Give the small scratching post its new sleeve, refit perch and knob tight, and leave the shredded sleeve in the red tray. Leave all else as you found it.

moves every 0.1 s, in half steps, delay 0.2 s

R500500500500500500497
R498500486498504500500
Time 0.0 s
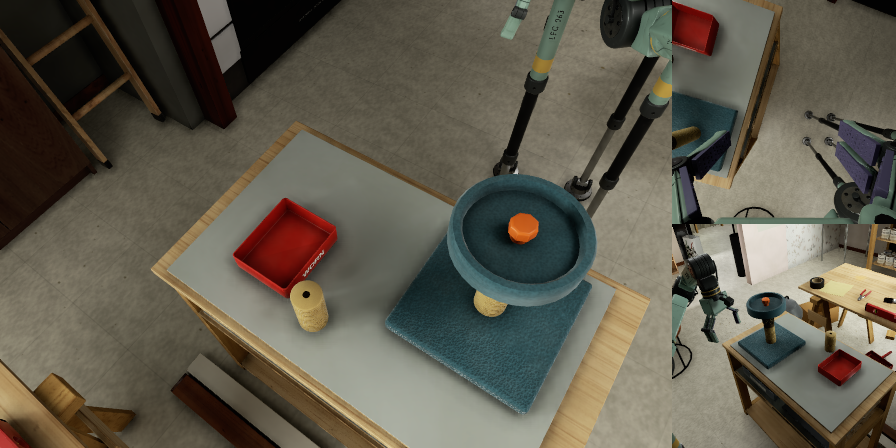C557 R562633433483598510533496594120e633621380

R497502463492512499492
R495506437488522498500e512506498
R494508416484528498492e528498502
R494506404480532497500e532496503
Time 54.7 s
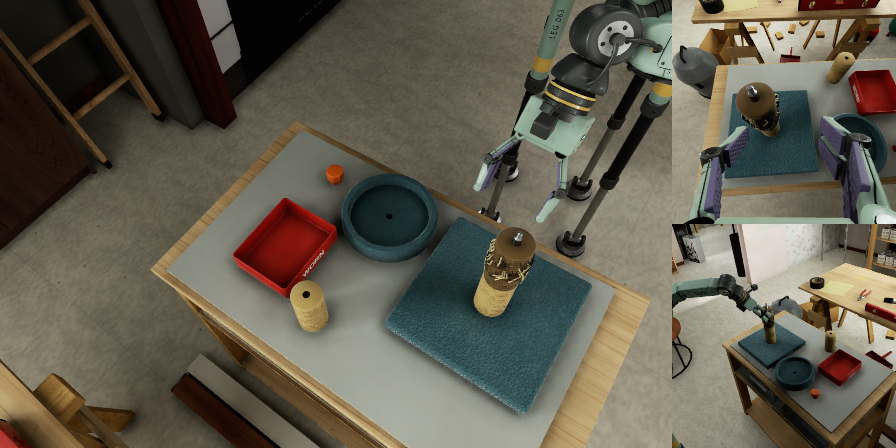C557 R555660357464582456422499563086e664633380

R496492473
R497498491
hold
hold
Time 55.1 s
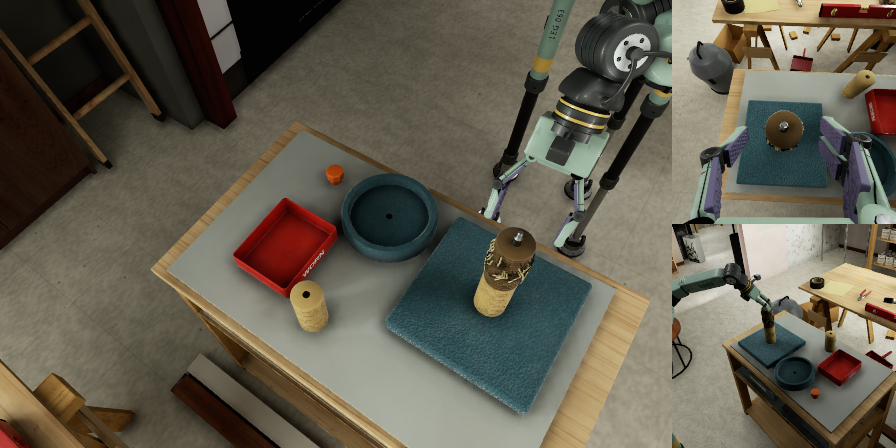C557 R556656345469583454417500556086e661631380

hold
hold
hold
R497522495500500500496
R493544491500500500491
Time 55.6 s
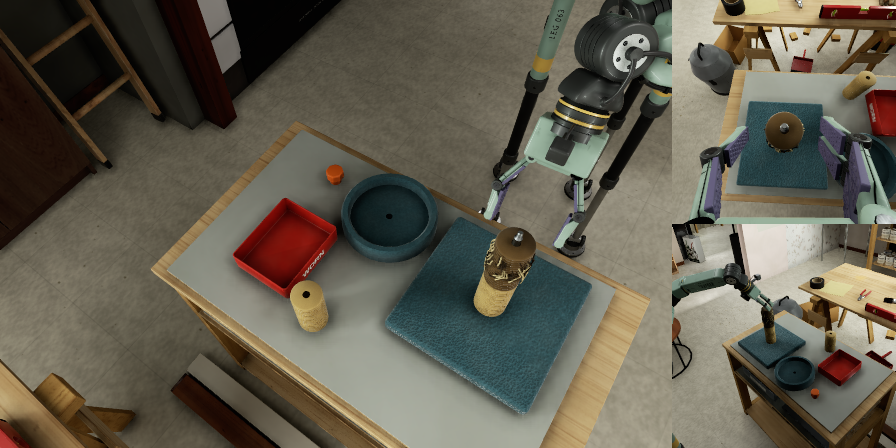C557 R555656345469583454417500556086e661631380

R492558489
R492562487500500500494
R492554489
R493542493
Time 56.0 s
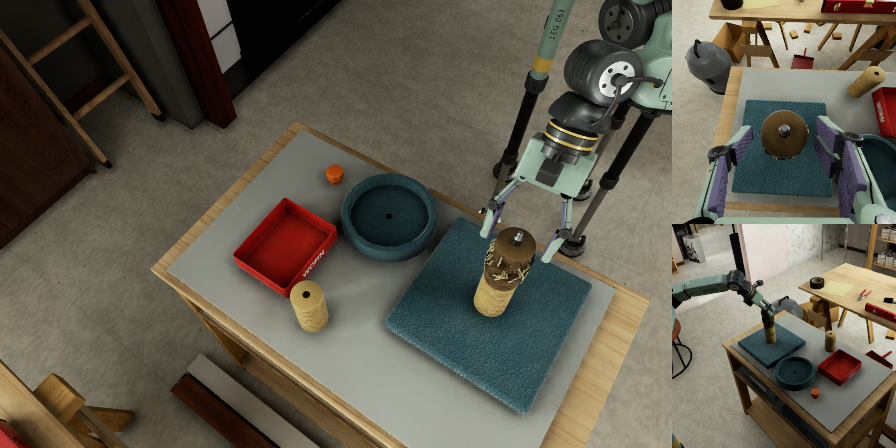C557 R554665343469583454417500556076e661634379

R497522495
hold
R500500500
R500500500500500500460
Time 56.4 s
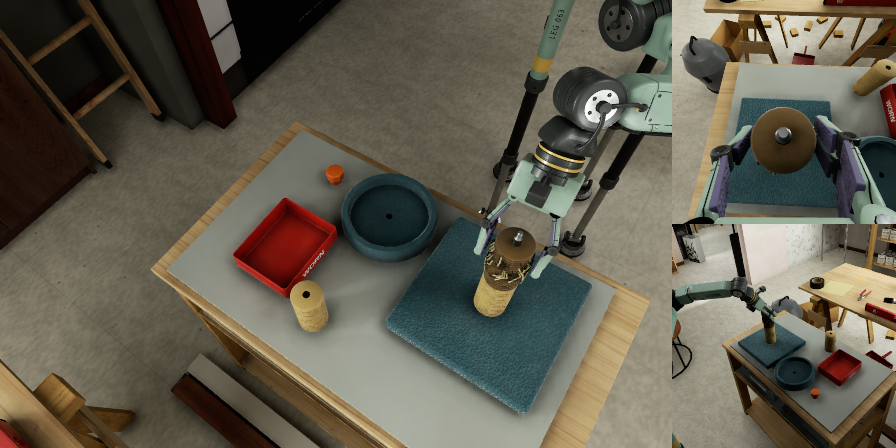C557 R553673341469583454417500556074e660638377

R500500500500500500460
R500500500500500500460
R500500500500500500460
R500500500500500500460
R500500500500500500490
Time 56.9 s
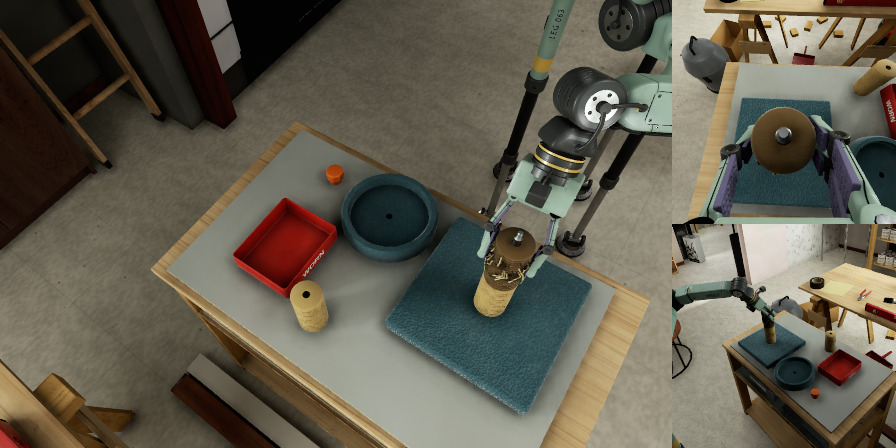C557 R553673341469583454417500556058e660639377

R500500500500500500490
R500500500500500500490
hold
hold
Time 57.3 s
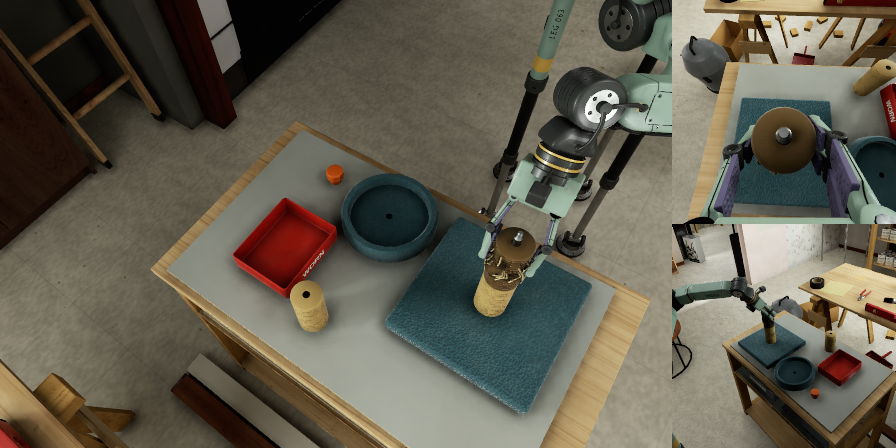C557 R553673341469583454417500556057e660639377

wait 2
R500474500
R500446500
R500420502
R500400502
R500390500e478458509
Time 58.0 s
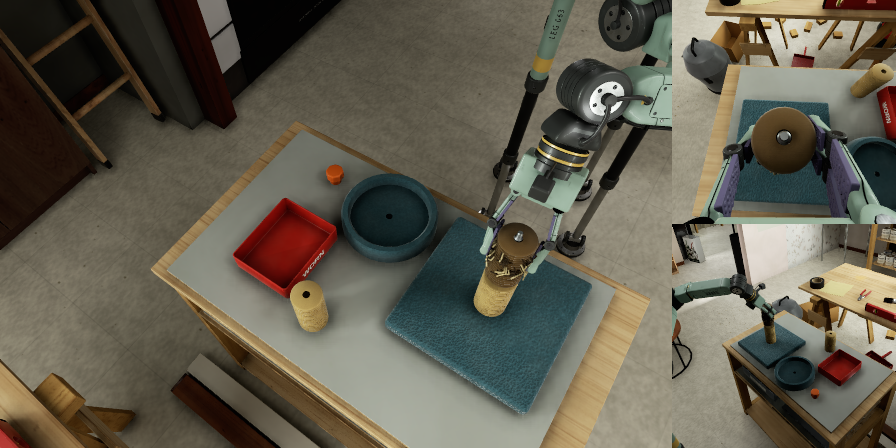C557 R553667341469583454417500556057e660636378

R500388500e476456511
R498394500e469468505
R498406502e464480499
R491436503500500500500e468486499
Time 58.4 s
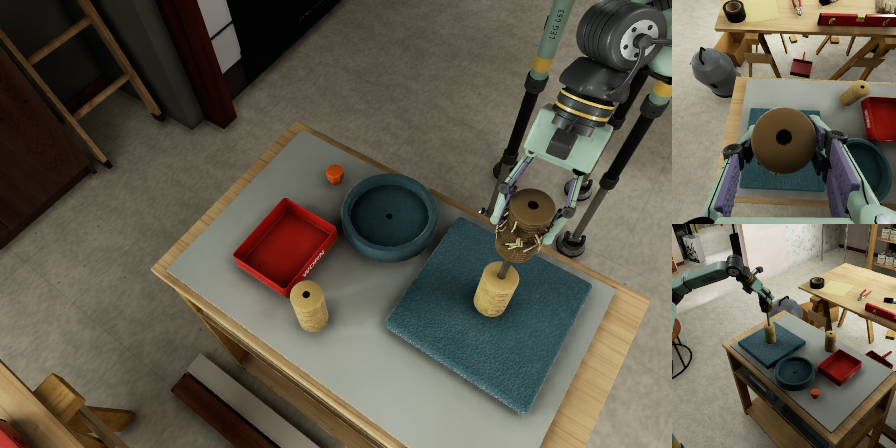C557 R553642341469583454417500556057e654625380

R481464505500502500500
R464496513500506500500
R449520517498508500500
R432538522498510500500
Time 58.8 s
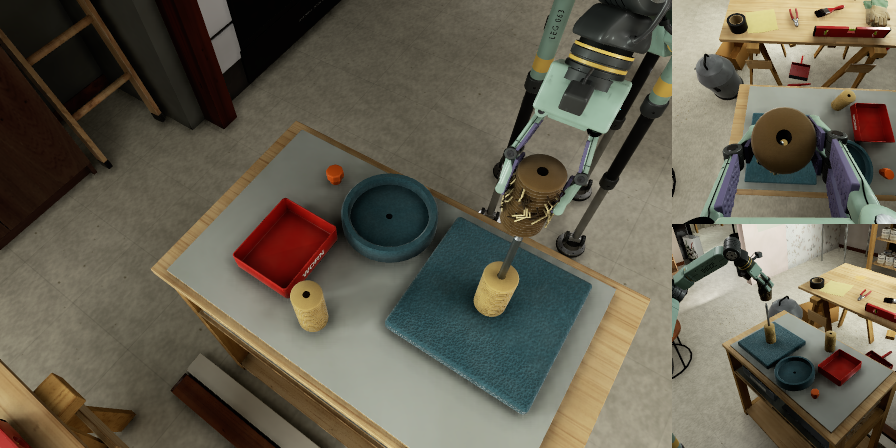C557 R551630342469583455418500557057e649623380

R419550528500512502500
R414554532500514502500
R412558533500514500500
R412556531500514500500
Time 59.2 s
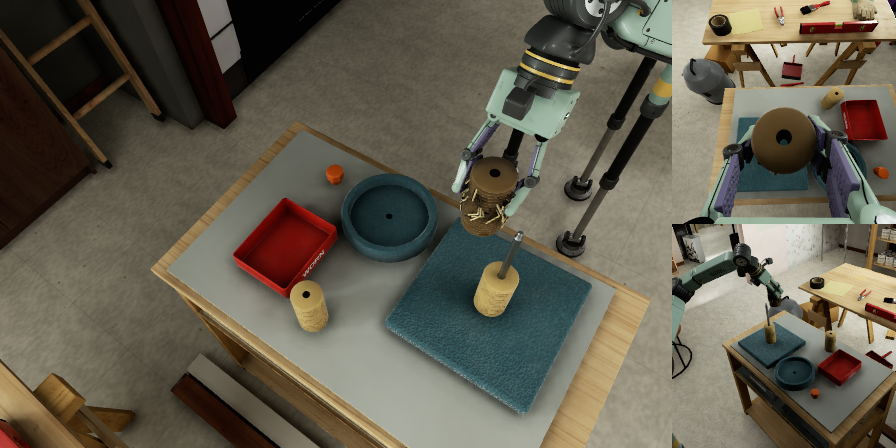C557 R537637347466583457422500562057e640625378

R410556531500514502500
R412556531500514502500
R412556531500516500500e432532496
R412554531500516500500
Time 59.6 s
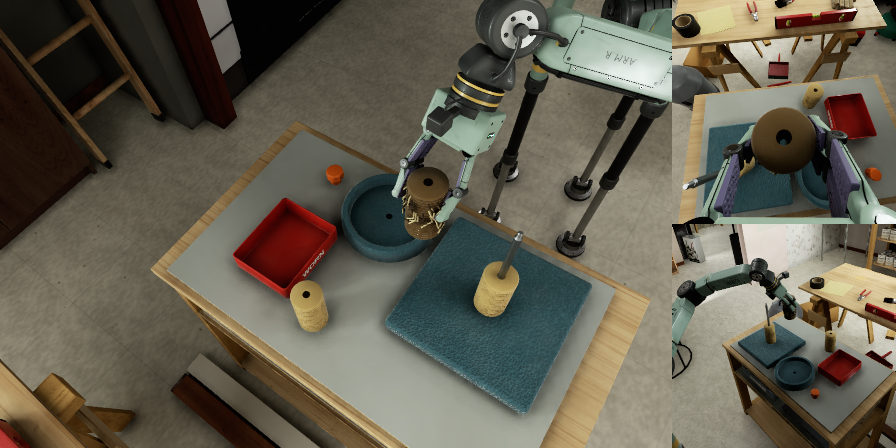C557 R518650354461583460429500570057e627629376

R415556530500514502500
R412558531500514502500
R410556531500514502500
R412554531500514500500
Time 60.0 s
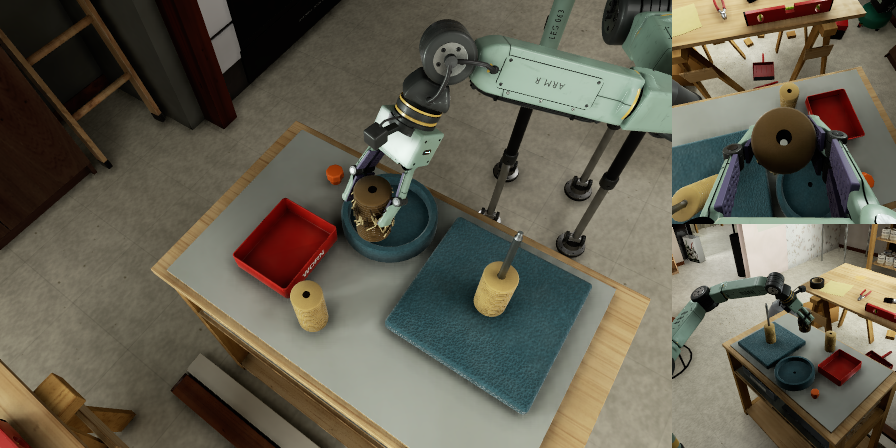C557 R499662360457583465437500577057e612635376

R412556531500514500500
R412556531500514502500
R415554530500514502500
R415554530500514502500
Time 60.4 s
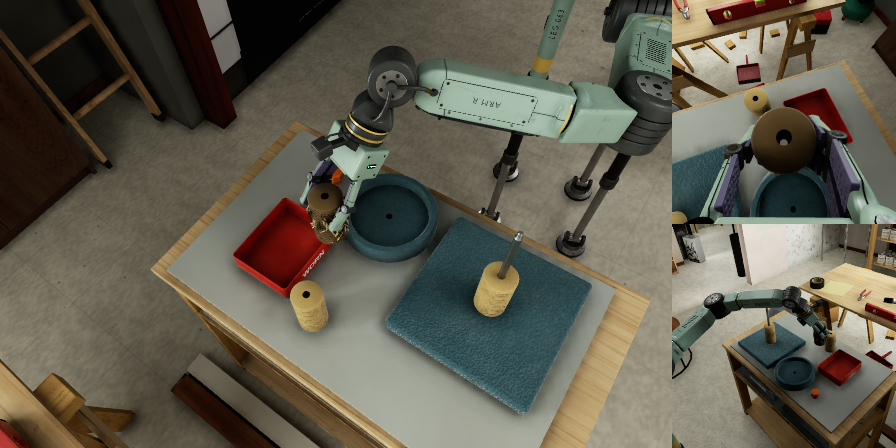C557 R480675368454584470445500584057e596642380

R421550527500514502500
R438540521500510502500
R457526514500506502500
R479512505
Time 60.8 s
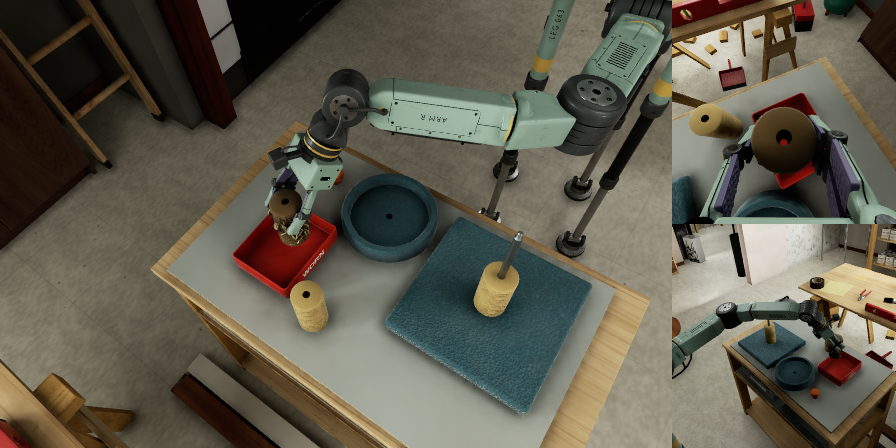C557 R461687374451583475454500589057e581649387

R494502499500502500500
R502498498
hold
R502500500
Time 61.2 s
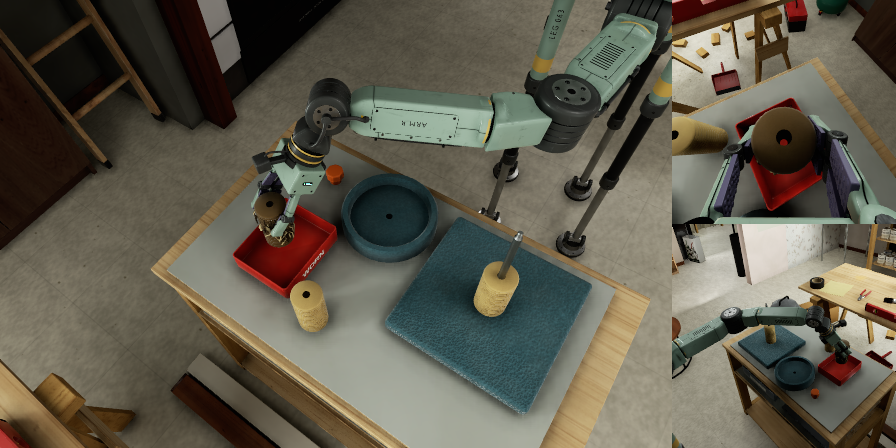C557 R455691376450583476457500590057e576651391

R500514500
R500532500
R500548500
R500554500
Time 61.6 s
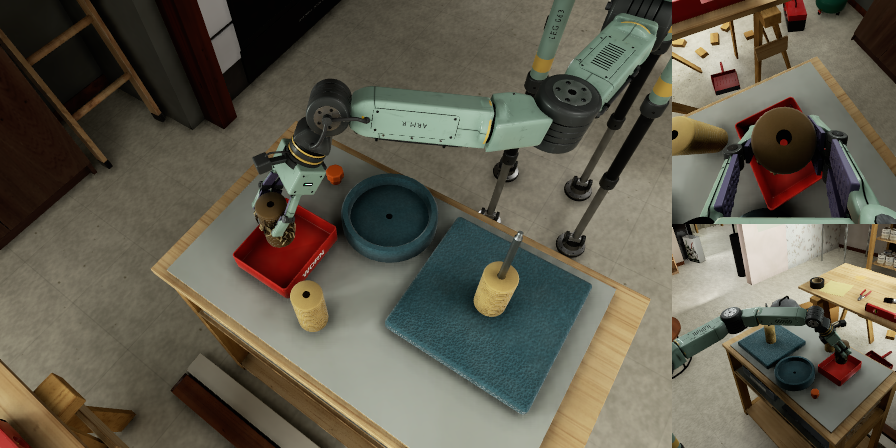C557 R456692376450583476457500590057e576652391

R500546498
R500534500
R500524502
R500518502500500500525
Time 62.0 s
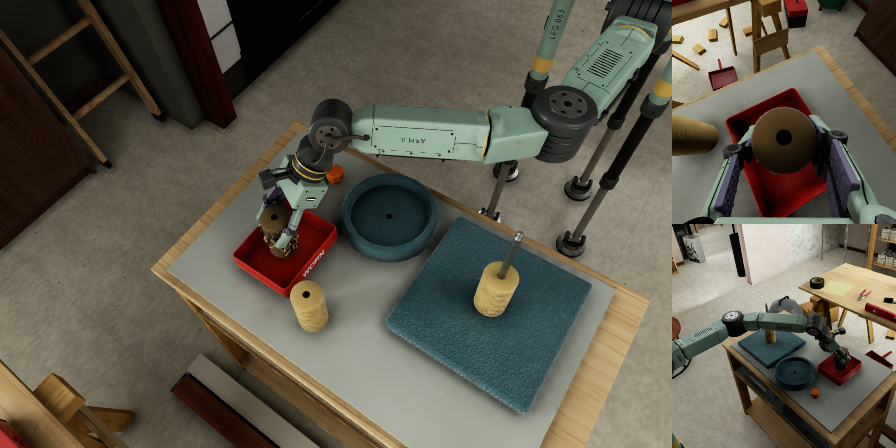C557 R456702376450583476457500590057e577657390

R500512500
hold
hold
hold
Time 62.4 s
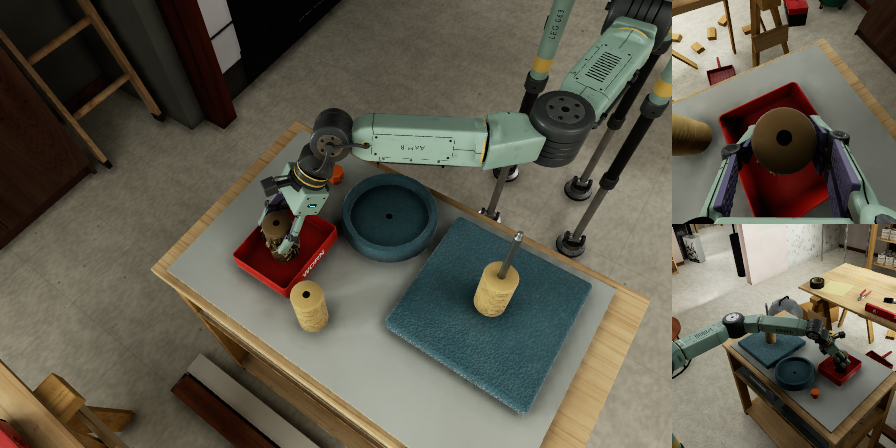C557 R456707376450583476457500590062e577659390

hold
hold
hold
R504478503
R508454503
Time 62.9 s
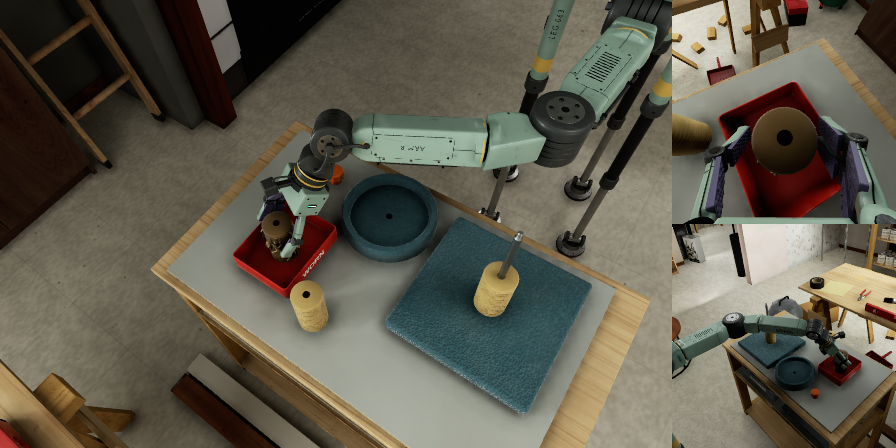C557 R456707376450583476457500590082e577659390

R512432502
R516424498500498500500
R521424481500496498500
R526432463500492498504
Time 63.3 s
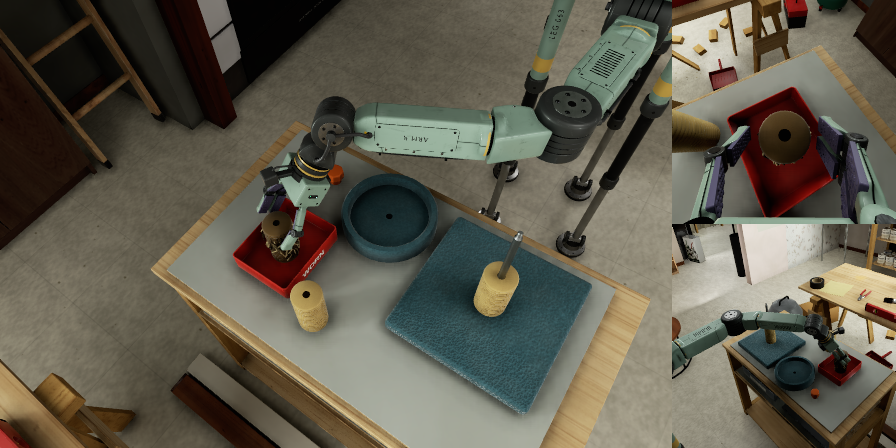C557 R457698377450583476457500590082e578655389

R528452448500490498500
R531476440502490498500
R535498426502488498500
R541514415500486498500
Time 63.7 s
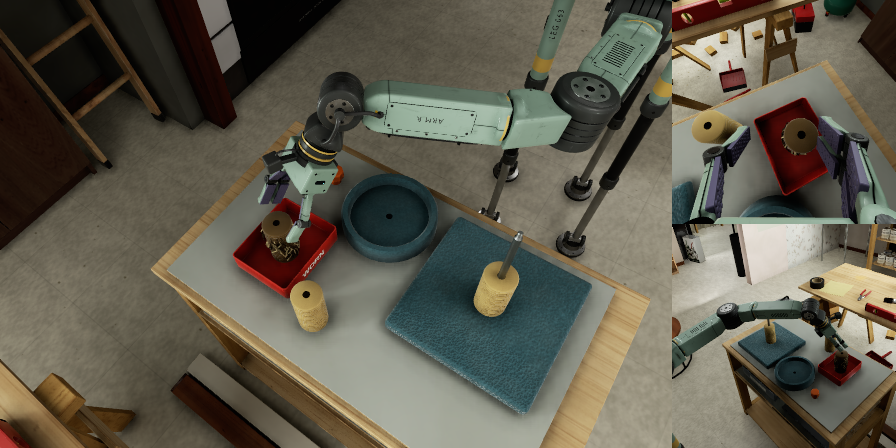C557 R462684369452584474452500588085e581647388

R543528415500486498500
R540532423500488498500
R529526442500492498500
R518518462500494498500
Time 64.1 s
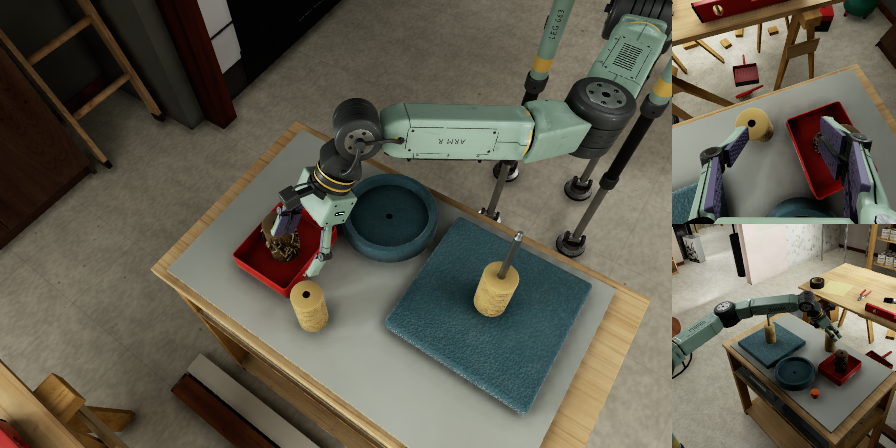C557 R471686352456585471444500583086e586648384

R509510479
hold
hold
hold
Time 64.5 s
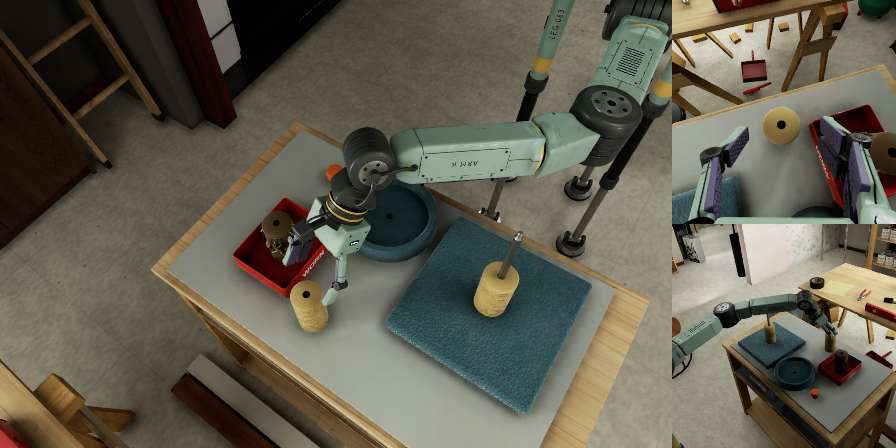C557 R475691343458585469441500580086e588650383

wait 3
R495522495500500500496
R489544490500500500491
R486560488
R484562487500500500493
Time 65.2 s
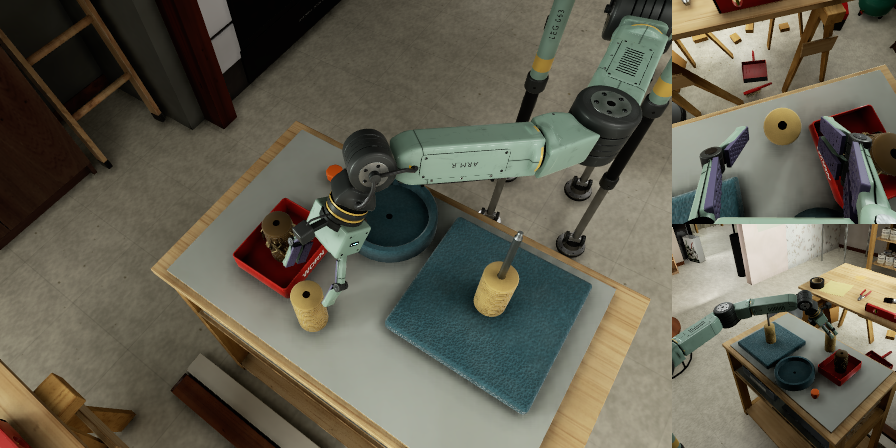C557 R475692343458585469441500580086e588651383

R486556488
R491544491
R495522495
hold
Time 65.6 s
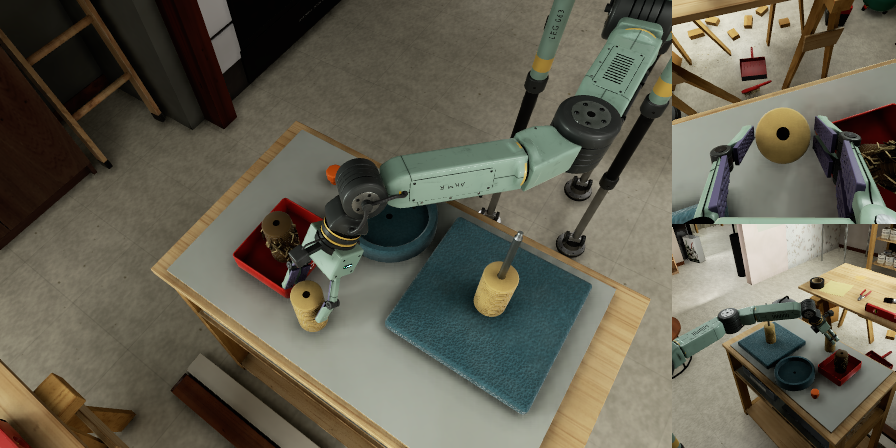C557 R472705340459586469440500580074e584657385

hold
R500500500500500500460
R500500500500500500460
R500500500500500500460
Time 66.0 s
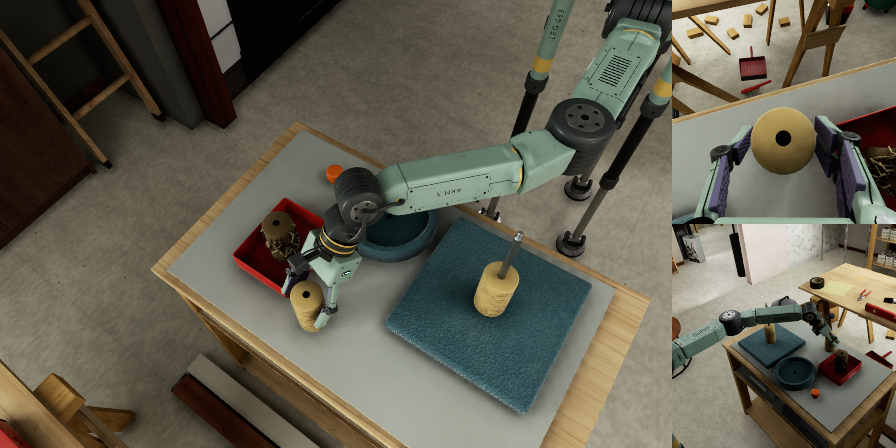C557 R471708339458585469440500580074e583659385

R500500500500500500460
R500500500500500500460
R500500500500500500490
R500500500500500500490
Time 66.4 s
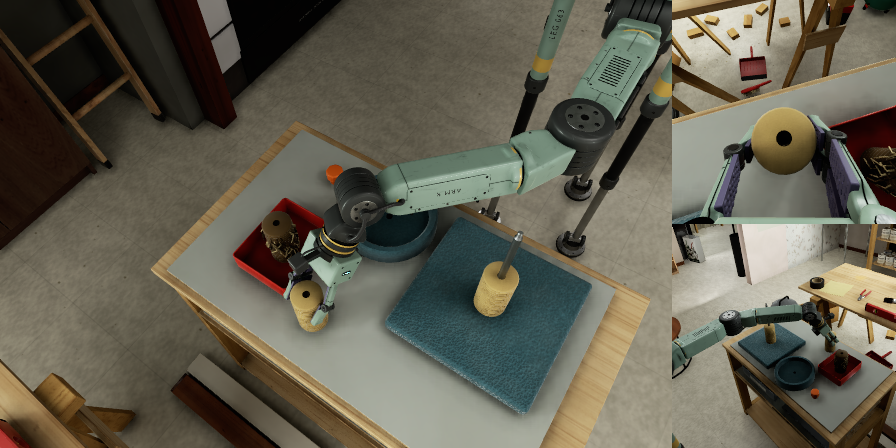C557 R471708339458585469440500580056e583659385

R500500500500500500490
hold
hold
hold
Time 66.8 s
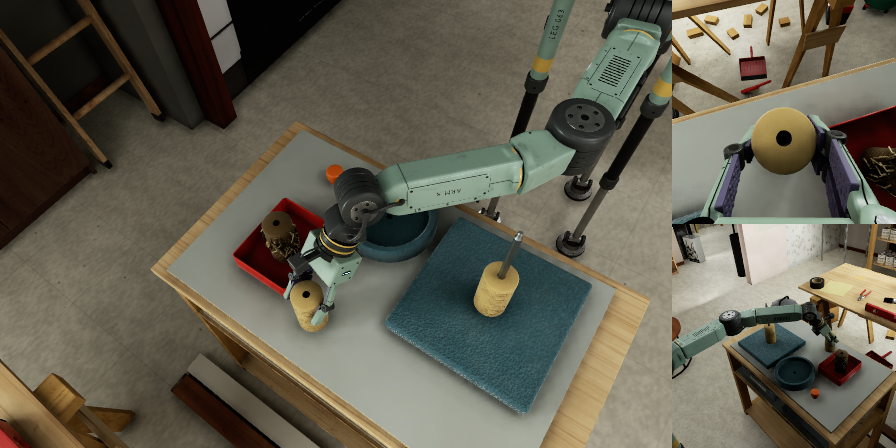C557 R471708339458585469440500580056e583659385

hold
R500476500
R504448501500498500500
R520420501500496500500
R538408502500496500500
R555408500502494500500
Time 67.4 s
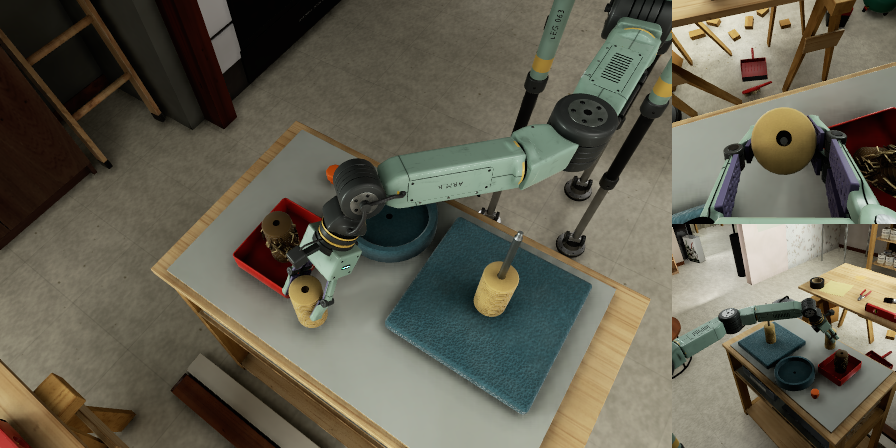C557 R472700340459585468440500580056e583656385

R566416502502490500500e558460474
R575422501500488500500e566462475
R579424502500488500500e570462478
R583424502500488500500
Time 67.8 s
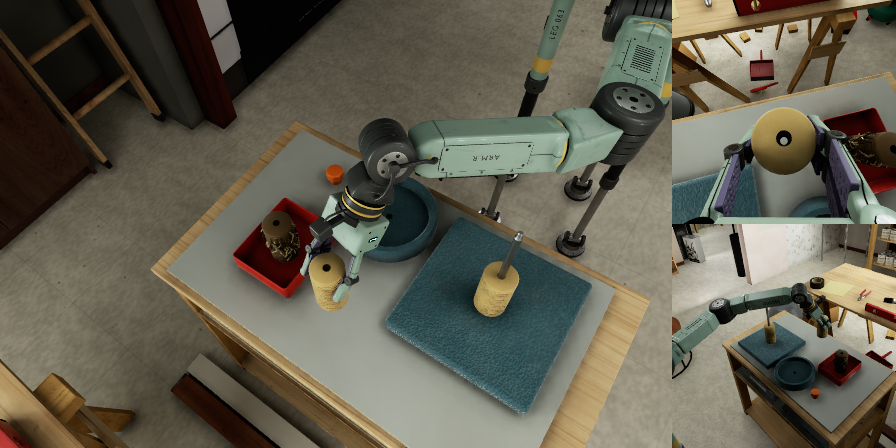C557 R486679340460585465434500575056e597645379

R582426504502490498500
R585426502502488498500
R585428502500488498500
R585426502500488500500
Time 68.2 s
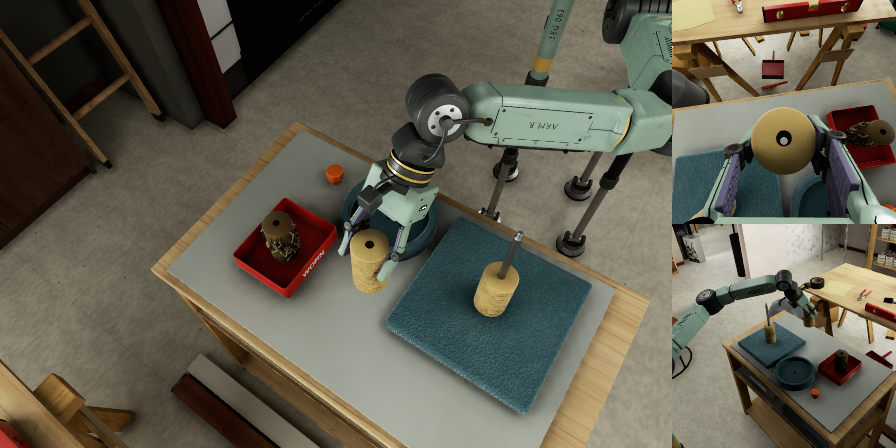C557 R502666340463585463429500571056e609638376

R585426502500488500500
R583426502502488498500
R583428502502488498500
R585432502500488500500
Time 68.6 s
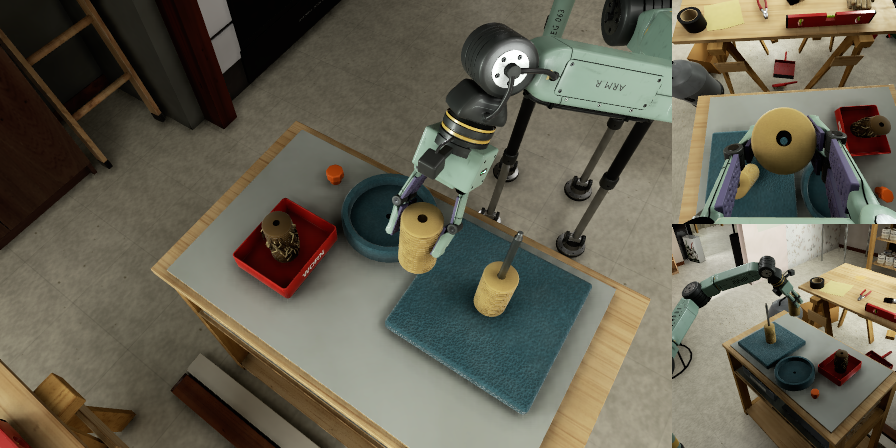C557 R520650340466585460423500564056e623630376

R590438503500490500500
R595454502500492500500
R595470502500492500500e573498509
R579490502
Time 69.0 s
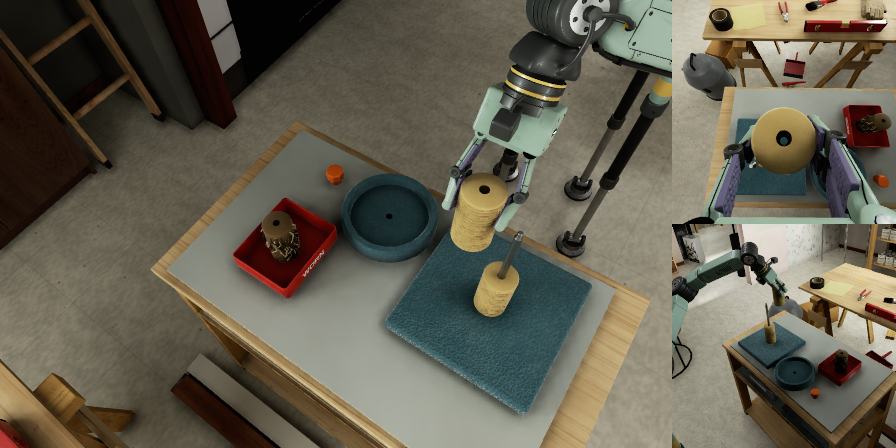C557 R538636341469585457418500558056e636623379

R552502502
R528504500
hold
hold
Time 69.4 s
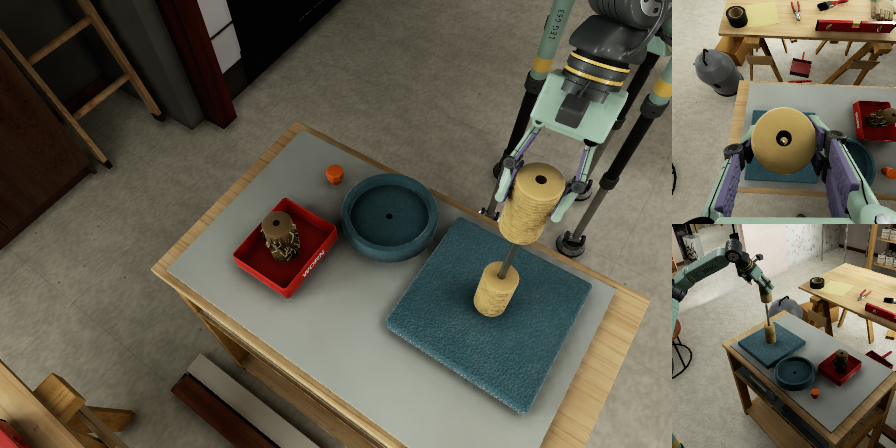C557 R553634341471585456417500555056e651624380

hold
hold
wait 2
R500510500
R500522500
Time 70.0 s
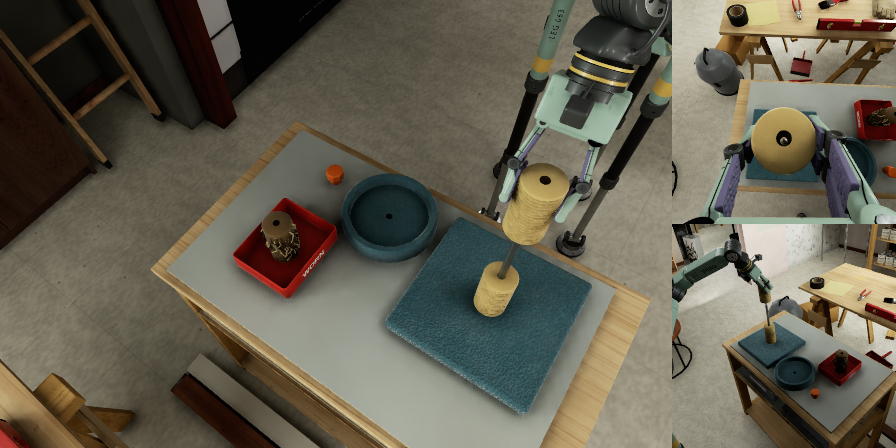C557 R553634341471585456417500555056e651624380

R500530500
R500532500
R502538500
R502548500
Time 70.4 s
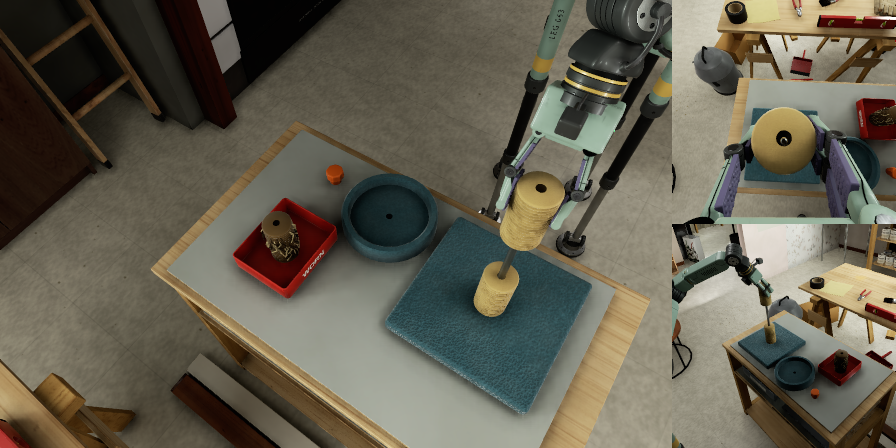C557 R553640341471585456417500556056e652626379

R500568500
R500578500
R500584502
R500580502
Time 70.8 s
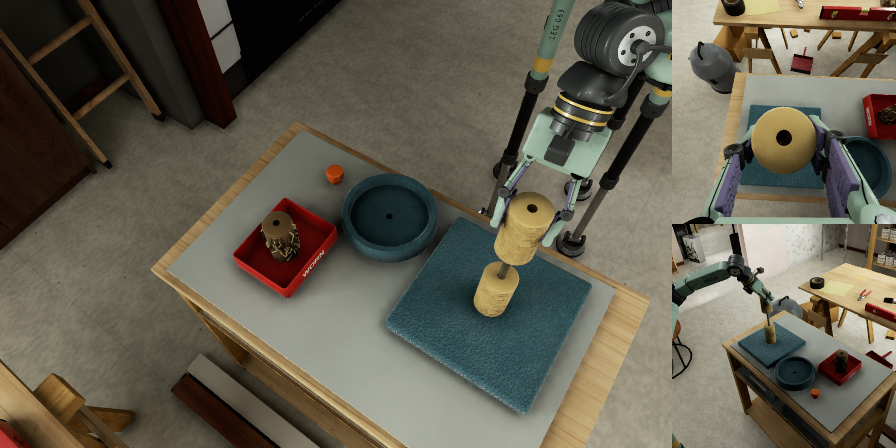C557 R553652341471585456417500555056e655631378

R500570500
R500550500e505534493
R502536500e501526494
R500526500500500500526e504512499
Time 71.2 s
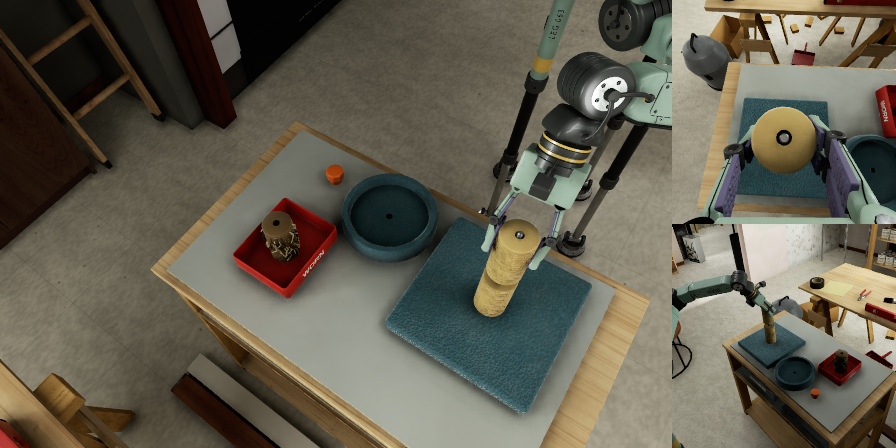C557 R553668341471585456417500555056e658639376

R500512500e502504500
hold
hold
hold
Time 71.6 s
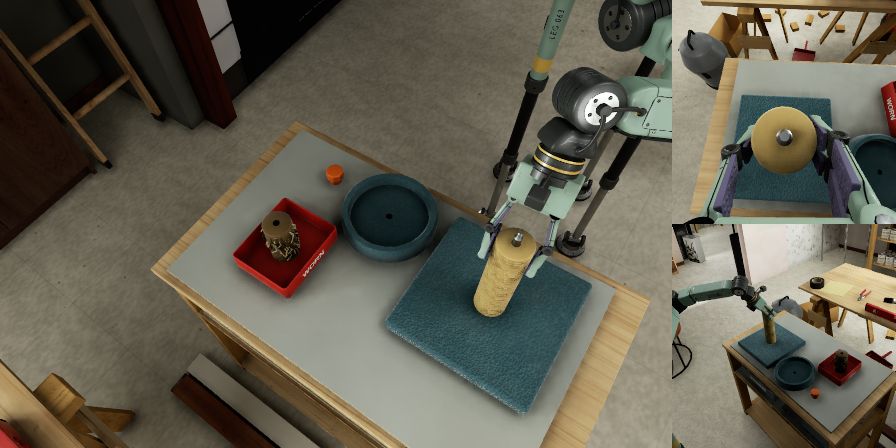C557 R553673341471585456417500555063e658642376

hold
hold
hold
R508480511
R517460525
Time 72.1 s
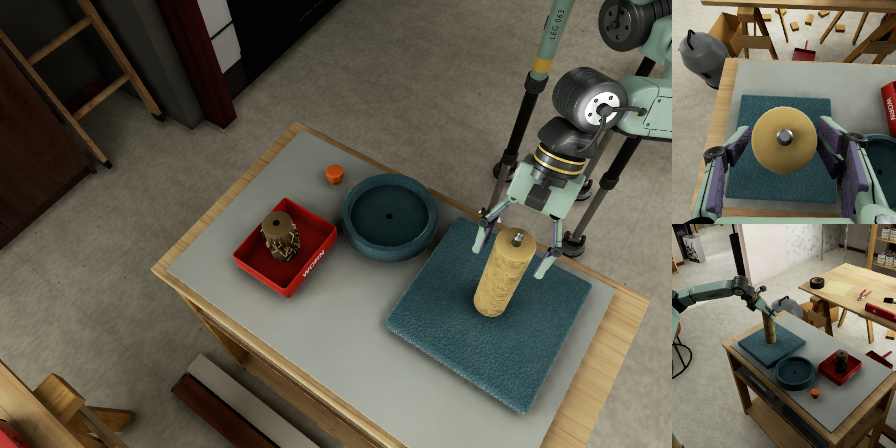C557 R553673341471585456417500555082e658642376

R521444533
R517444537500502498491
R504456541500504500500
R487472547500506502481
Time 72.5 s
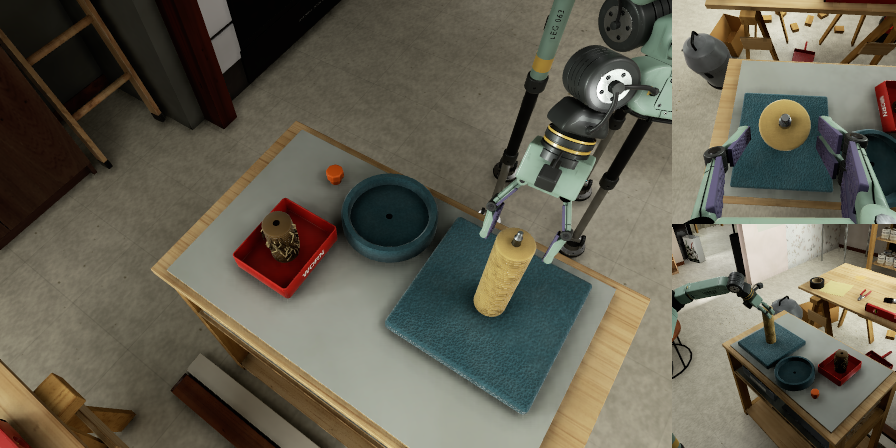C557 R556665345471585456417500555082e661639377

R467482556500510502500
R457490558498514502480
R458498554497514504500
R463504545497510504484
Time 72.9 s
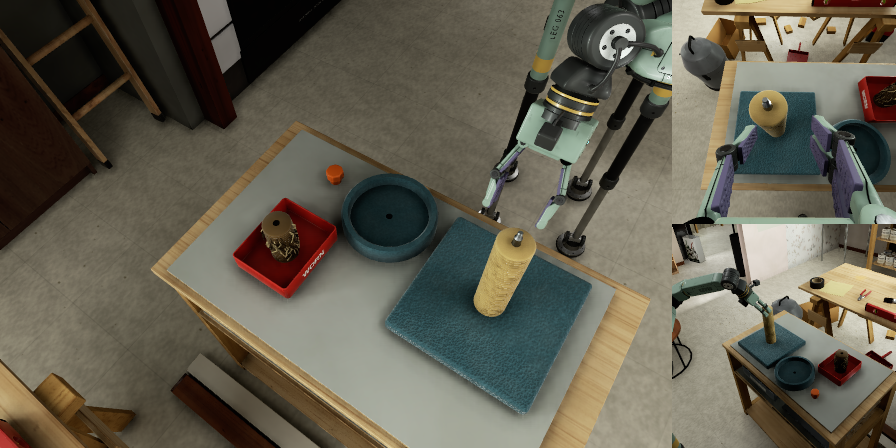C557 R554658355468585457419499559063e659634378

R463512543499510504500
R463518543499512504500
R454530554497516504500
R446542565495520503500e460522484
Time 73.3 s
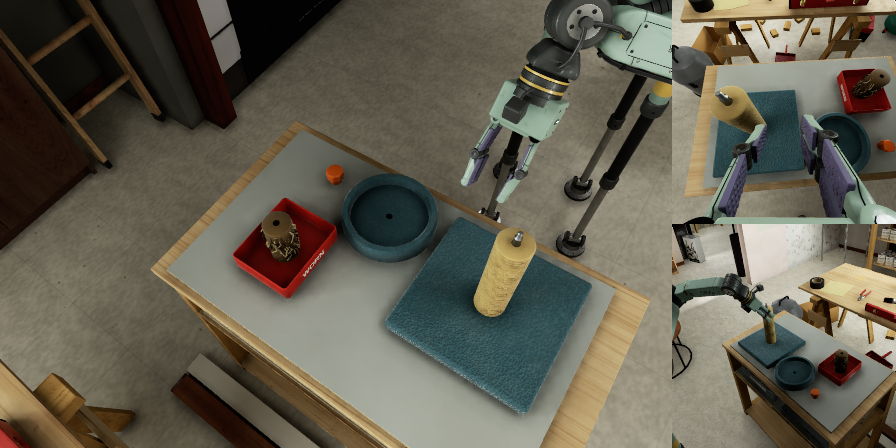C557 R545659366462583459425499566042e654633377

R443554570495522505500e458526484
R443560568497520506500e458526486
R446562567497520506500
R446564567497522506500
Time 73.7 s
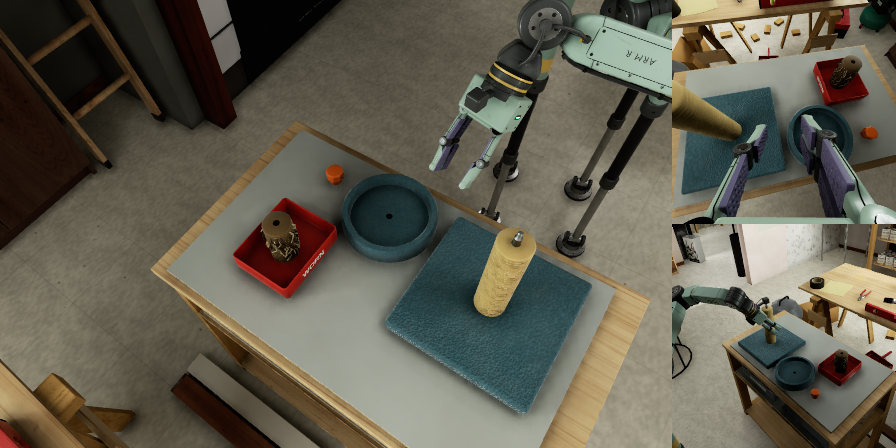C557 R533669381453580463436499577042e643638374

R446568567497522506500
R446570565497520506500
R448572565497520506500
R450570561495520505500
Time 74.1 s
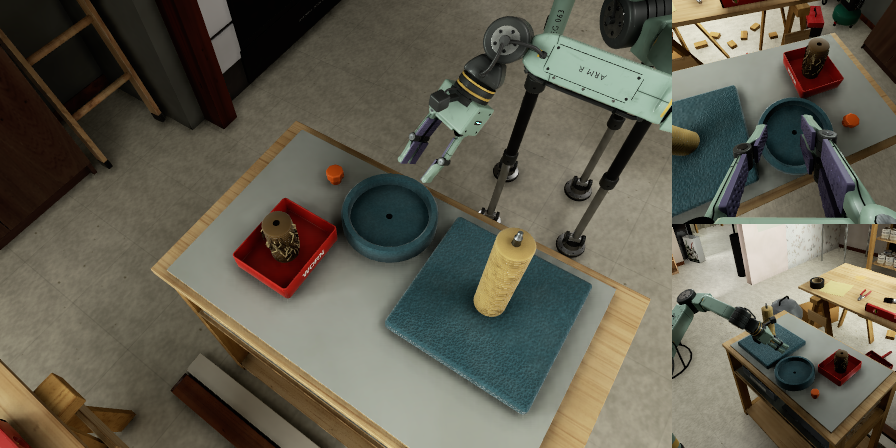C557 R523681394446578468447499585042e635643372

R450570563497520506500
R453564558497520506500
R463548545497514504500
R476532529498510502500
